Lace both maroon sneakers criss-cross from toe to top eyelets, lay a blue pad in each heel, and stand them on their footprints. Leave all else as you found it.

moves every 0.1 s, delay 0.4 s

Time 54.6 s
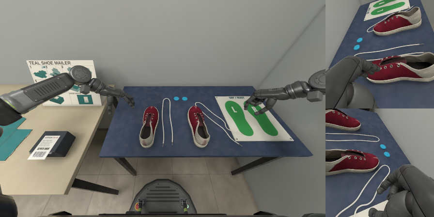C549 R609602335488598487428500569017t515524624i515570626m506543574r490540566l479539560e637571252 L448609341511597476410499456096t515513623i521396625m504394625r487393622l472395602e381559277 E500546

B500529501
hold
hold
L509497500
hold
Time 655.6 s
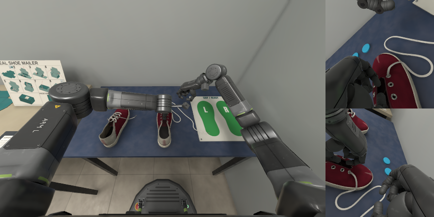C549 R533614364495600493411499546006t518532606i518562608m506543574r490540566l478539560e591594295 L503633348496600494504494400005t517468606i518439608m506456574r490460567l479461560e430563309 E500546

L499506499500498501500
L499504499
L498503498500499500500
L498503498i499498501
Lt500497500i500501501
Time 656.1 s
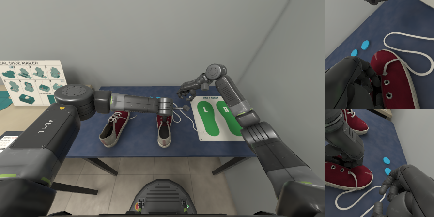C549 R533614364495600493411499546006t518532606i518562608m506543574r490540566l478539560e591594296 L503636348495600494508495400005t517468606i518439608m506456574r490460567l479461560e432565309 E500546

Lt500495500i500504501
hold
Li500504500
Li501505500
Lt500499500
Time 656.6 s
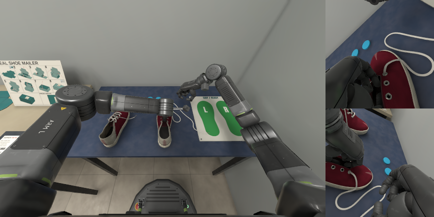C549 R533614364495600493411499546006t518532606i518562608m506543574r490540566l478539560e591594296 L503637348495600495509496400003t517466606i518440607m506457574r490460567l479461560e432566309 E500546

Lt500498500i500504500
Lt500497500i500504500
Lt500496500i500504500
R499499499 Lt500496500i501504499
Lt500496500i501504499
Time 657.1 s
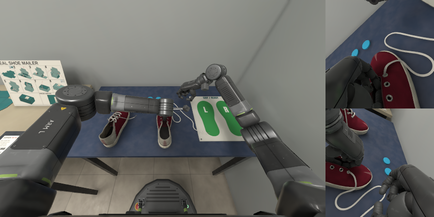C549 R533614364495600493411499546006t518532606i518562608m506543574r490540566l478539560e591594296 L503637348495600495509495401000t517462606i519447607m506457574r490460567l479461560e432566309 E500546

Lt500495499
Lt500495499
Lt500494499
Lt501498498i500502498
Lt501495496i500505496m500500498r500500498l500500498
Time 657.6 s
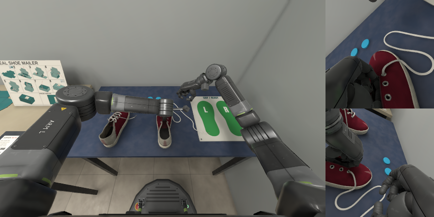C549 R533614364495600493411499546006t518532606i518562608m506543574r490540566l478539560e591594296 L503638348494600494509495401000t517459608i520450608m506457574r490460567l479461560e432566309 E500546

Lm500500497r500500497
L499496500t501494497i501505497m500500497l500500497e501495501
L500492500500501500500t501496498i501504498m500500497r500500497
L500488501500503499500m500500497r500500497l500500498
L500486501500504499500m500500497l500499498
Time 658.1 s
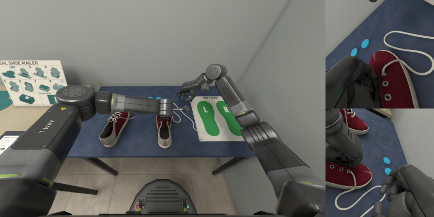C549 R533614364495600493411499546006t518532606i518562608m506543574r490540566l478539560e591594295 L503638348494600494509495401000t517459607i519449608m506456573r490460566l479461559e432566309 E500546

L496484503500502502500r500499498
L491484504501499506500
L485486504501496511500t501495497l500500499
L480489504501494514500t501495498i500503498
L478489504501493516500m500500499
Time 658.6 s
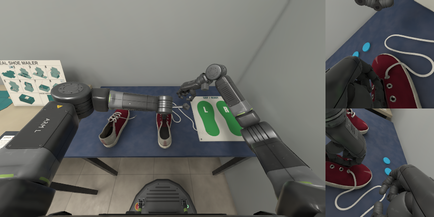C549 R533614364495600493411499546006t518532606i518562608m506543574r490540566l478539560e591594295 L503633348495600494505494400000t517459607i520449608m506456568r490460561l478460555e431563309 E500546

L479491503501493515500t501496498i500502498r499499499e513488502
L483492503501494513500t501497498m500500501r499500500l501500500
L488494502501496509500r500500501l501500501
L493497500501498505500r500500501
Li501502499
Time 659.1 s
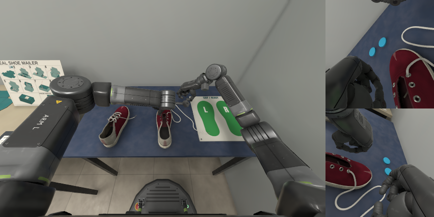C549 R533614364495600493411499546006t518532606i518562608m506543574r490540566l478539560e591594295 L494627350474596494514497401000t517459607i519448608m507456568r490459560l478460554e434558310 E500546

hold
hold
L506502497500501495500t501499499i500501499
L512505494499503490500t501503499i500496499m500500502r500500502l500500502
L517508491499505486500t501508500i499492500m500500505
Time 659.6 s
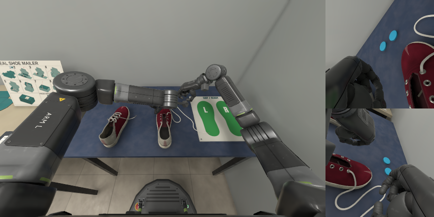C549 R533615364495600493411499546006t518532606i518562608m506543574r490540566l478539560e591594295 L489626351464593493519501402000t517459607i519448608m507456569r490459561l479460555e438555311 E500546

L519508490499505484500t500509500i499491500m500500505r500500502l500500503
L519509490499505484500r500500502
L518509491499505485500t500503500i499498500r500500502
L513512493499503489500l500501501
L507513495500502493500t500499500r500501501e496509499
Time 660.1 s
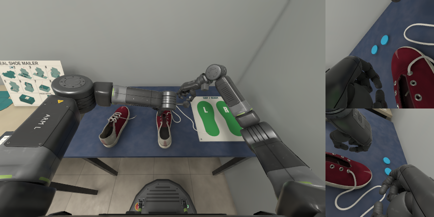C549 R533615364495600493411499546006t518532606i518562608m506543574r490540566l478539560e591594295 L495628349477597494515497401000t518463606i519442608m507457572r490459563l479460557e435558310 E500546

L502509497r500501501
hold
hold
hold
hold
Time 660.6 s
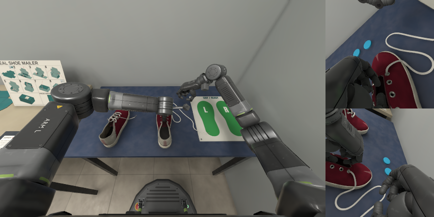C549 R533614364495600493411499546006t518532606i518562608m506543574r490540566l478539560e591594295 L503634346495600494508494400005t517468606i518439608m507456574r490459565l478461559e431563309 E500546

L499502499
L499505499
L499507499499500499500
L499506499
L499503499
Lt500499499i500501499
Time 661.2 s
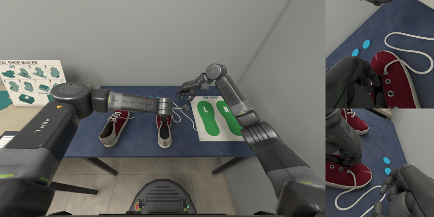C549 R533614364495600493411499546006t518532606i518562608m506543574r490540566l478539560e591594296 L502635346496600494508495400005t517467606i518439608m507456574r490460566l478461559e431564309 E500546

Lt501496499i501503499m500500497r500500498l501500498
Lr500500497
L499501499m500500497l501499497
Li500502500m500500497r500500497
Lt500501500i499500501m500500497r500500497l500500498
